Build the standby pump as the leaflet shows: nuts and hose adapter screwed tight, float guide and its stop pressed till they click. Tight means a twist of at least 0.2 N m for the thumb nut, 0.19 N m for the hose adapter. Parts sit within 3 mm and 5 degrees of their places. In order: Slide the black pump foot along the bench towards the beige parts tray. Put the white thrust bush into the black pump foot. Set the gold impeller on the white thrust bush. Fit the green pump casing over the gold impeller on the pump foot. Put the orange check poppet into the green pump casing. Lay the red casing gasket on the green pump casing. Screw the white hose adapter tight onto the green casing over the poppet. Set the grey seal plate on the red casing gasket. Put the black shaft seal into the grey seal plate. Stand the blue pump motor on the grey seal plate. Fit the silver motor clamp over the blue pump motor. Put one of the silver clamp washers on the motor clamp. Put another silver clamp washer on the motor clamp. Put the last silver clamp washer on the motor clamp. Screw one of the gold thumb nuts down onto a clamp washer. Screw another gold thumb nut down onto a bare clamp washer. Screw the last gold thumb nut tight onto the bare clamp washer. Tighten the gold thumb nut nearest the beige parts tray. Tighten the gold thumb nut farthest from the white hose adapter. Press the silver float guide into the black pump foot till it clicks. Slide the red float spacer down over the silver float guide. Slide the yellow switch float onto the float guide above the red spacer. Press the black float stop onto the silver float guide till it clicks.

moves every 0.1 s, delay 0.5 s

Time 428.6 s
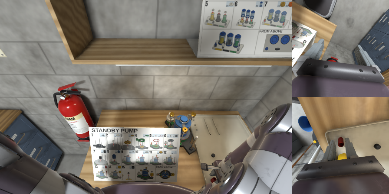C544 R585685291500600500500500600030e578559284 L405651279500600500404500472094e445540262

hold
hold
R499491501
R498482504e495483499 Le500501500
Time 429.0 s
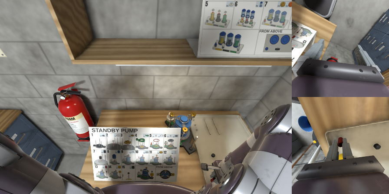C544 R585685291500600500500500600017e578559284 L405651279500600500404500472094e445540262

R495471510500498500500e485475496 Le500501500
R492462517500496501500
R489455523500494501500
R487453527500492501500
R486453530500491501500
R485455532500491501500
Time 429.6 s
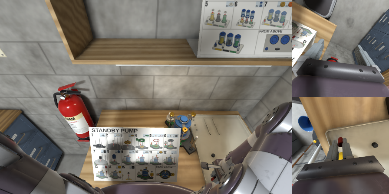C544 R584680292500600501500499600017e574553283 L405651279500600500404500472094e445541262

R484459536500491502500
R483465540500491502500
R481476542500493501500
R480487541500494501500
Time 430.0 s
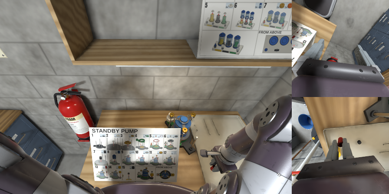C544 R580662302501600501490500599017e560542274 L405652279500600500404500472094e446541262

R484496533
R489501522
R495502511
hold
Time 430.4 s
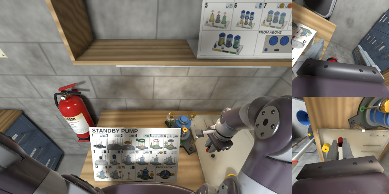C544 R574645318501600500477500597017e555540273 L405652279500600500404500472094e446541262

R500499500
hold
R500500500
R500502500
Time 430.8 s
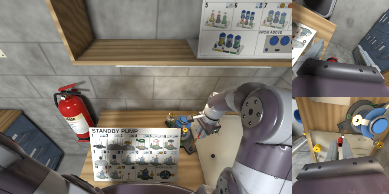C544 R568644330501600500473501596017e555541280 L405652279500600500404500472094e446541262

R500504500
R500505500
R500505500
R500506500
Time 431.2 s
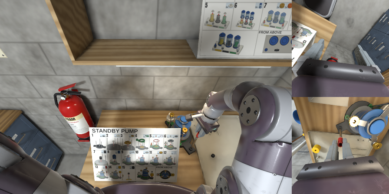C544 R568644330500600500474500596017e555541280 L405652279500600500404500472094e446541262

R501506499
R501504499
hold
hold
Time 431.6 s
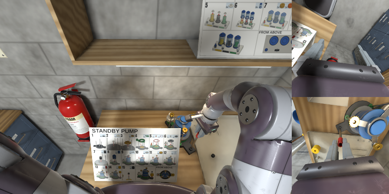C544 R568646330500600500474500596017e555542281 L405652279500600500404500472094e446541262

hold
R500508500500500500508
R500517500500500502500
R500524500498500508500
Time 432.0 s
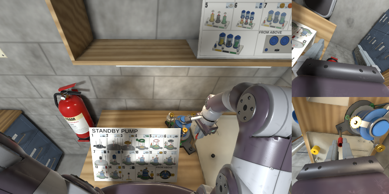C544 R568648330500600500474500596017e555542282 L405652279500600500404500472094e446541262

R501527500497500514500
R501528500496500516500
R501528500496500517500
R500528499496500517500
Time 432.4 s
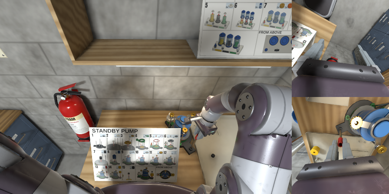C544 R568652330499600500473500596017e556544285 L405652279500600500404500472094e446541262

R500528499496500516500
R500525499497500511500
R500521500499500505500
R500516499
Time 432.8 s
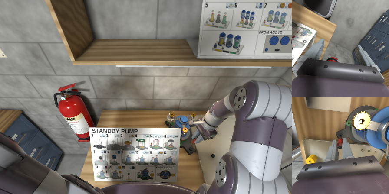C544 R568664330476597493473500596018e566552297 L405652279500600500404500472094e446541262

R500511499
R500505499
hold
hold
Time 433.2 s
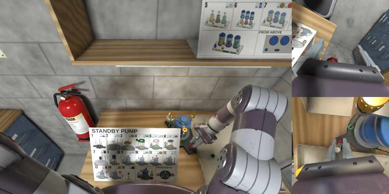C544 R567675330460591489473500596017e574563305 L405652279500600500404500472094e445541262

R500500499500500500510
hold
hold
R500499500
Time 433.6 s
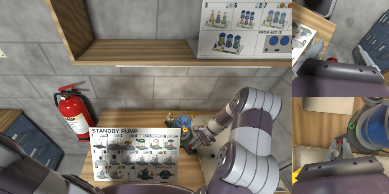C544 R567678330460591489473500596017e575565307 L405652279500600500404500472094e446541262

R500494500
R500486499
R500479498501500497500
R500474498502500492500
R499471499504500487500
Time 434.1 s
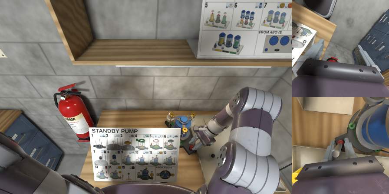C544 R567678330460591489473500596027e575565307 L405652279500600500404500472094e445541262

R499470499504500484500
R499470499504500483500
R500471500504500483500
R500474500504500486500
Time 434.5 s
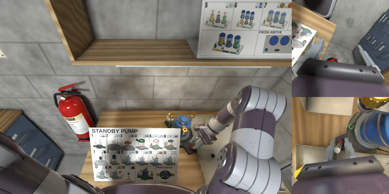C544 R567672330463592490473500596027e571558302 L405652279500600500404500472094e445541262

R500479499503500490500
R504484496501500494500
R510488491
R518492482499501500500
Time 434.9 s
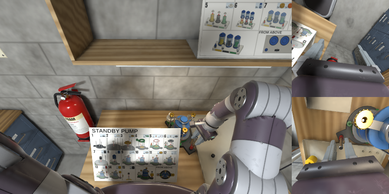C544 R568659330487599497474500596027e560547290 L405652279500600500404500472094e446541262

R528496473500503500500
R534505467500505500539
R535516465499506500500
R534525466499506499500
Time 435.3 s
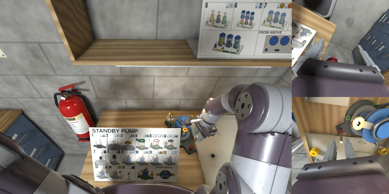C544 R569651329500600501473499596027e556543282 L405652279500600500404500472094e446541262

R533531468499506499500
R532533469499507499500
R532533468499507499500
R531531467500505499500
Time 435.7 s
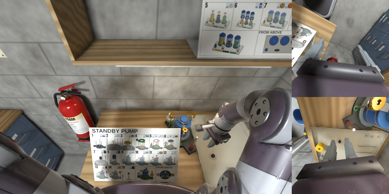C544 R581651317499600501479499598048e561542277 L405652279500600500404500472094e446541262

R531527468500504498500
R526520473499503498500
R518513481
R510507488
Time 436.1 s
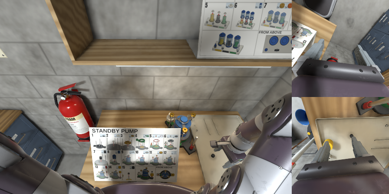C544 R594664303499600500488499599066e573547279 L405652279500600500404500472094e445541262

hold
R501500499
hold
hold
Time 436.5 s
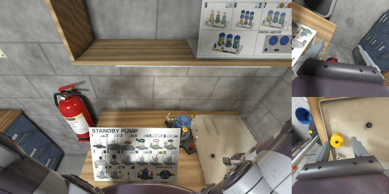C544 R605675292499600501493499600066e584553278 L405652279500600500404500472094e445541262

R500506500
R500513500
R500518500
R500520501
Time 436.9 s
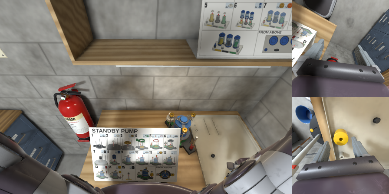C544 R607676290500600500493500600066e585554277 L405652279500600500404500472094e445541262

R499518501
R499513500
R500506499
hold
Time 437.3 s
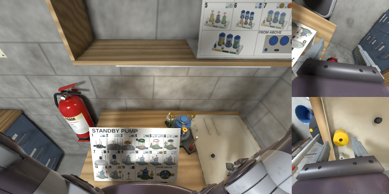C544 R607680290500600500493500600066e589557279 L405652279500600500404500472094e445541262

hold
R499499500500500500460
R499499500500500500460
R500500500500500500460
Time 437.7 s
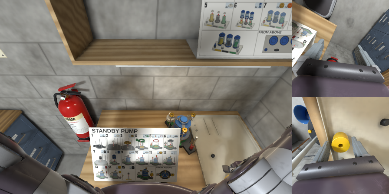C544 R607687290500600500493500600066e592562281 L405652279500600500404500472094e445541262

R500500500500500500490
R500500500500500500490
R500500500500500500490
hold
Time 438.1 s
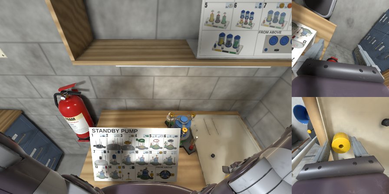C544 R607687290500600501493499600051e592562281 L405652279500600500404500472094e445541262

hold
hold
hold
R499493501
R497485503
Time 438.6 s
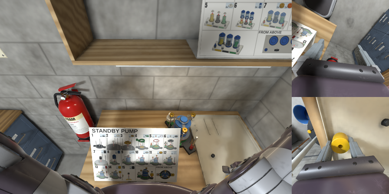C544 R607687290500600500493500600051e592562281 L405652279500600500404500472094e445541262

R490477509
R484471516500501500500
R478465522500502500500
R474461526500502501500
R471459528500502502500
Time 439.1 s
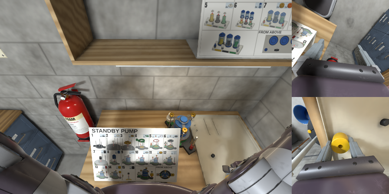C544 R607684290500600500493500600051e590560281 L405652279500600500404500472094e445541262

R471460528501503502500
R471461529501503502500
R470462530500503502500
R468466532
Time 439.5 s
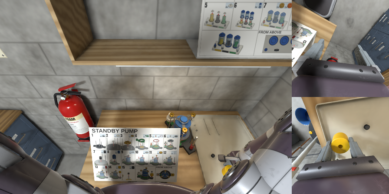C544 R599669299501600500496500600051e575549280 L405652279500600500404500472094e446541262

R466472533501502502500
R465482535501502502500
R466491534
R474499526500501501500
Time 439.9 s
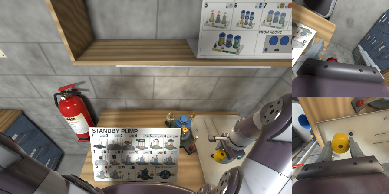C544 R587653311501600500500500600051e561542275 L405652279500600500404500472094e446541262

R483502517
R492502508
R498500503
hold
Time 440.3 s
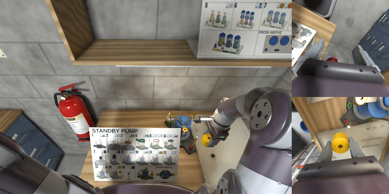C544 R572644326501600499503501600051e556541278 L405652279500600500404500472094e446541262

hold
R500500499
R500502500
R500504500
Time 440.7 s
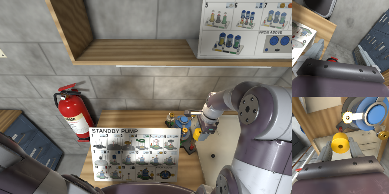C544 R568645330500600500503500600051e555541281 L405652279500600500404500472094e446541262

R500505500
R500505499
R500505499
R500506500
R500504500
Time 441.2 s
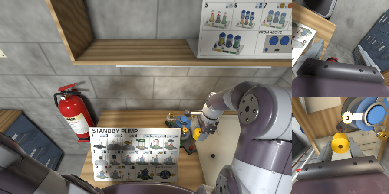C544 R568646331500600500503500600051e555542282 L405652279500600500404500472094e446541262

hold
hold
R501508499
R501518499
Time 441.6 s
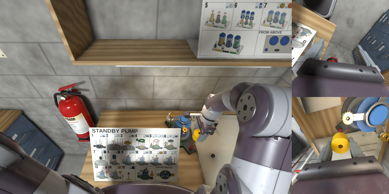C544 R568648330500600500503500600051e556543283 L405652279500600500404500472094e446541262

R500529500
R500535500
R501534500
R501528500
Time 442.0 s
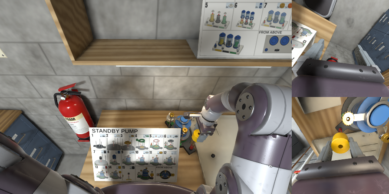C544 R568649331500600500503500600051e556543284 L405652279500600500404500472094e446541262

R500520499
R500512499
R500505499
R500502499
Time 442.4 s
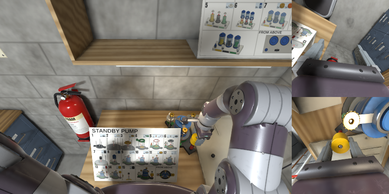C544 R568663330500600499503501600051e558549294 L405652279500600500404500472094e446541262

hold
hold
R500501499500500500515
hold
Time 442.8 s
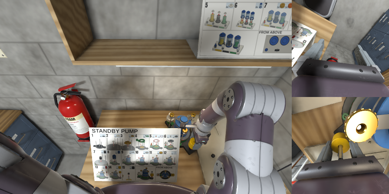C544 R568670331500600500503500600051e559553298 L405652279500600500404500472094e446541262

R500500500
hold
R500498499
R500491499
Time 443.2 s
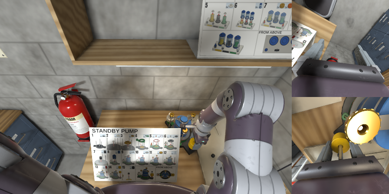C544 R568671330500600500503500600066e559553298 L405652279500600500404500472094e446541262

R501483499
R504482498
R510486497500500500464
R523491493500499500500
R535497490
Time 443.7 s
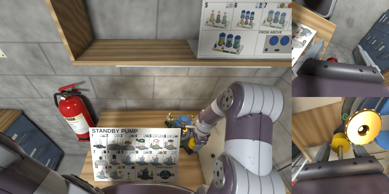C544 R568670330500600500503500600066e559552297 L405652279500600500404500472094e446541262

R543508488500498500500
R545520487500497500500
R541530488500497499500
R534534490500497499500
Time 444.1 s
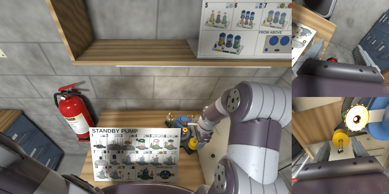C544 R571664330500600500503500600036e561549292 L405652279500600500404500472094e446541262

R523528493
R514519495
R506509498500500498500
hold
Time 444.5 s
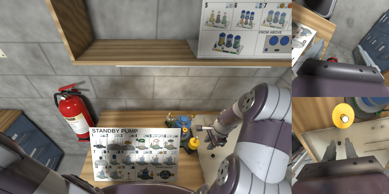C544 R589669325499600501499499600030e572554294 L405652279500600500404500472094e445541262

R499500499
hold
R500501499
R501506499
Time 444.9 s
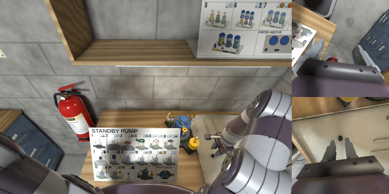C544 R597680322499600501497499600030e579560297 L405652279500600500404500472094e445541262

R502513499
R502518499
R501521500
R500519500
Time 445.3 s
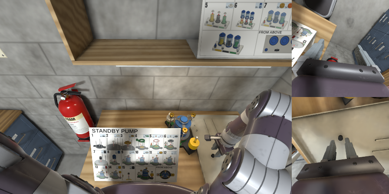C544 R597680322500600500497500600030e579560298 L405652279500600500404500472094e446541262

R499515500
R499507499
hold
R500499499
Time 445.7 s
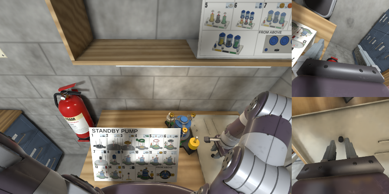C544 R598686322500600500497500600030e582566301 L405652279500600500404500472094e445541262

R500500500500500500470
hold
hold
hold
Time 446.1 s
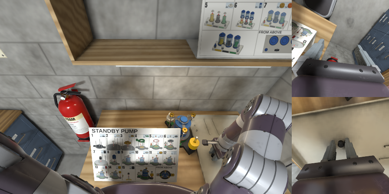C544 R598692322500600500497500600030e584569303 L405652279500600500404500472094e445541262

hold
hold
hold
R500499499
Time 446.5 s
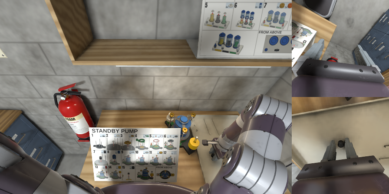C544 R598692322500600500497500600030e584569303 L405652279500600500404500472094e445541262

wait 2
R499491500
R499481500
R498471499
R496462500
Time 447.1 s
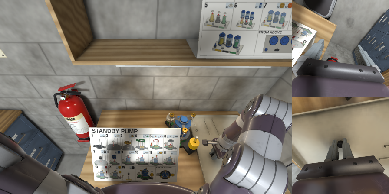C544 R598692322500600500497500600017e584569303 L405652279500600500404500472094e445541262

R490455502
R485452504499501501500
R479452505499502501500
R474454506500503501500
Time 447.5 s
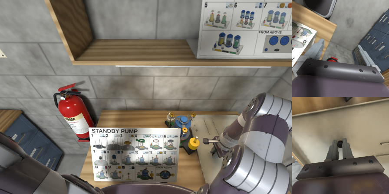C544 R598685322500600501497499600017e581563299 L405652279500600500404500472094e445541262

R468459508500503501500
R463465509499502501500
R461477511499501501500
R462489511500501502500
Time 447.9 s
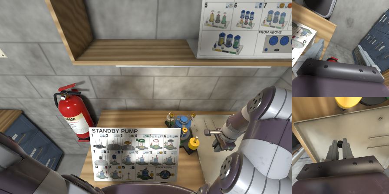C544 R592665323501600500499500600017e570550290 L405652279500600500404500472094e445541262

R470498508500501502500
R479502505
R489502503
hold
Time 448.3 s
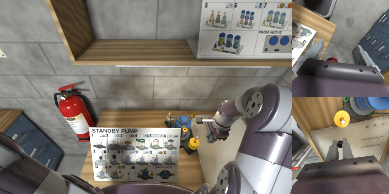C544 R577650328501600500502500600017e559543283 L405652279500600500404500472094e446541262

hold
hold
R500501499
R500503500
